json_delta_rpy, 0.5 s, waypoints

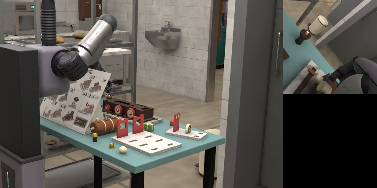R 444 120 102, 0 1 -100, 100 2 0, 8, tips 13 25 104, 13 53 105, 5 37 55, -8 35 49. Base. Camera -897 -1678 615, 65 73 -22, 75 -66 2

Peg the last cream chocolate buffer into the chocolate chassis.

{"arm": {"position": {"x": -8.1, "y": 16.3, "z": -48.8}, "rotation": {"roll": -0.2, "pitch": 0.0, "yaw": 1.9}, "grip": 0.00, "thumb": {"thumb_x": 0.3, "thumb_y": 4.8, "thumb_z": -1.2}, "index": {"index_x": 0.7, "index_y": -5.9, "index_z": -1.5}, "middle": {"middle_x": -0.1, "middle_y": -0.1, "middle_z": 0.7}, "ring": {"ring_x": 0.0, "ring_y": 0.0, "ring_z": -0.1}}, "base": {"forward": 0.2, "left": 0.1, "turn_left": 0.0}}
